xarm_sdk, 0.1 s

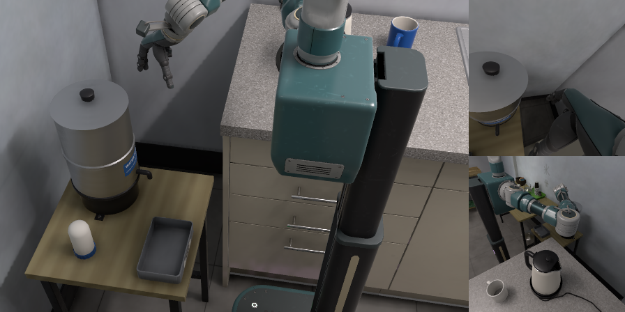R 425 -252 359, 0 19 -98, 76 -64 -12, 96, tips 15 -12 123, 23 106 124, 6 106 125, -10 40 66, -21 39 59. Base. Camera 84 771 1189, 9 -68 -72, -99 -15 2
arm.set_servo_cartesian([425.1, -252.1, 359.0, -172.9, -8.6, 49.1])
arm.set_gripper_position(850)
arm.move_thumb(15.1, -12.3, 123.0)
arm.move_index(23.3, 105.5, 124.3)
arm.move_middle(6.1, 106.3, 125.3)
arm.move_ring(-9.9, 39.7, 65.9)
arm.move_little(-21.3, 38.6, 59.4)
base.move(0.0, 0.0, 0.0)

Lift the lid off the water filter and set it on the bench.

arm.set_servo_cartesian([428.9, -252.7, 375.2, -174.2, -6.2, 47.2])
arm.move_thumb(14.9, -12.0, 123.1)
arm.move_index(22.6, 105.6, 124.2)
arm.move_middle(5.4, 106.3, 125.3)
arm.move_ring(-9.9, 39.8, 65.9)
arm.move_little(-20.5, 38.5, 59.3)
base.move(-0.1, 0.0, 0.0)
